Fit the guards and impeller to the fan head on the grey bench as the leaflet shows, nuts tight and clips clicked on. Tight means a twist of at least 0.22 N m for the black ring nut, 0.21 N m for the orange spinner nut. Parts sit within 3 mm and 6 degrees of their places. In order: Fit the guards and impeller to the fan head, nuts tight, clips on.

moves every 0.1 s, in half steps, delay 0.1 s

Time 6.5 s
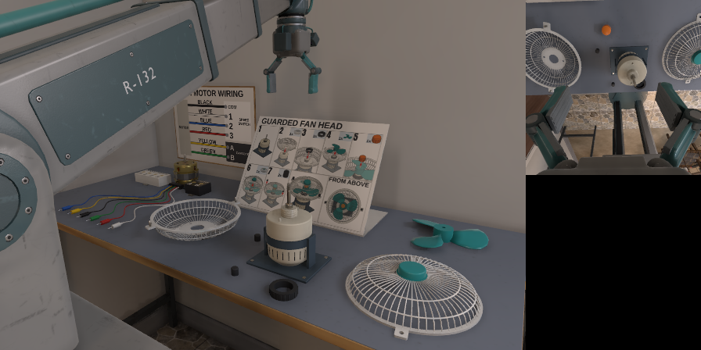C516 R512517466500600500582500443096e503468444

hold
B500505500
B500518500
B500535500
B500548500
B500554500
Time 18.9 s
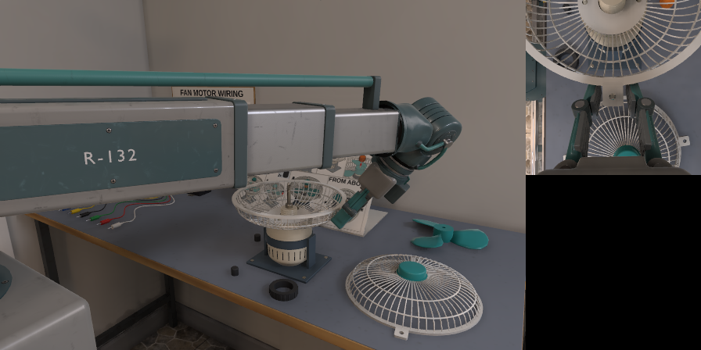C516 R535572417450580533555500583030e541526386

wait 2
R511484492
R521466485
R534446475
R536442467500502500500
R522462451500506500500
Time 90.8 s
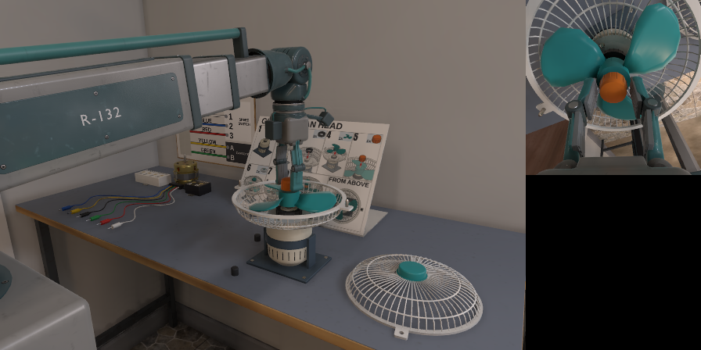C516 R509559435500600500560500420040e494505415

R500500500500350500500
R500500500500350500500
R500500500500350500500
R500500500500348500500
R500500500500348498500
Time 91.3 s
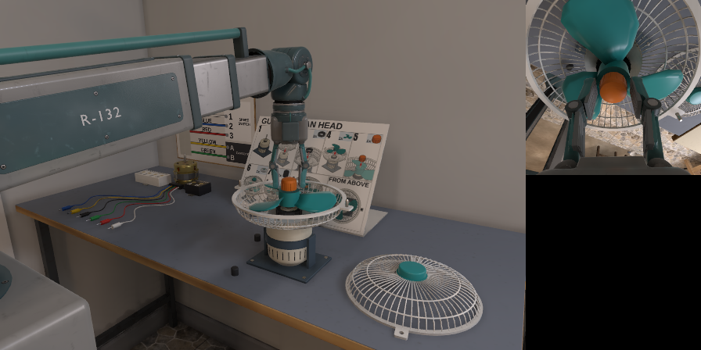C516 R509559435500600500599500512040e494505415

R500500500500350498500
R500500500500350500500
R500500500500350500500
R500500500500350500500
R500500500500350500500
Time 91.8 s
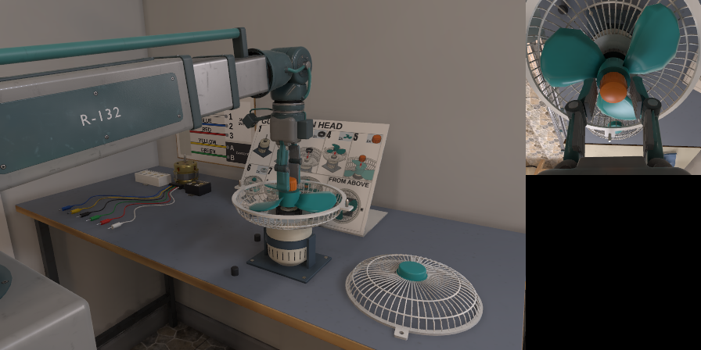C516 R509559435500600500549500587040e493505415

R500500500500350500500
R500500500500356500500
R500500500500396500500
R500500500500440500500
hold
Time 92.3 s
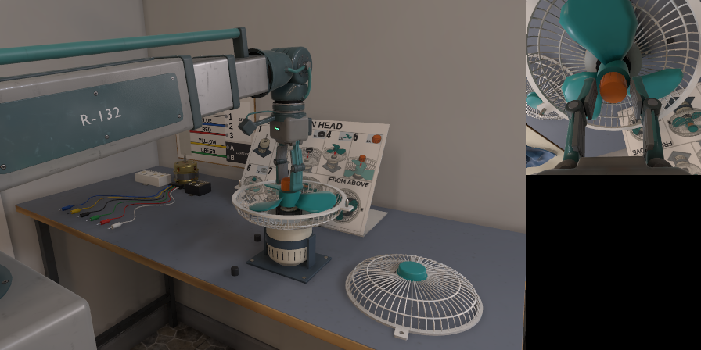C516 R509559435500600500444500583040e493505415

R500500500500494500477
hold
hold
hold
hold
hold
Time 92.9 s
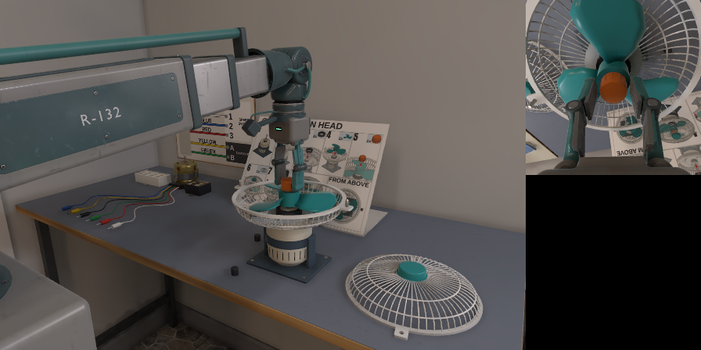C516 R509559435500600500436500577040e493505415

hold
hold
hold
hold
hold
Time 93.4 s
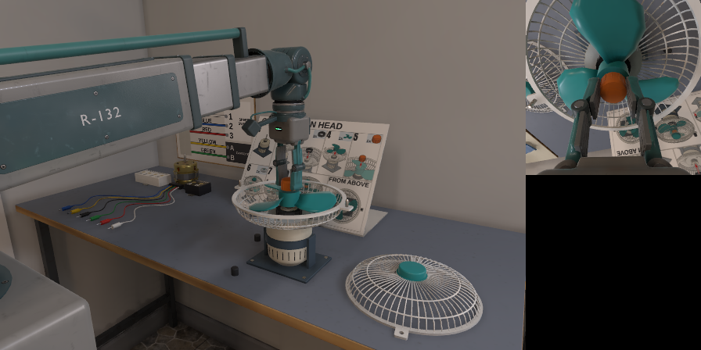C516 R509559435500600500436500577030e493505415

hold
R500502500500546500500
R500502500500594500500
R500502500500632500500
R500502500500646500500
R500502500500648500500
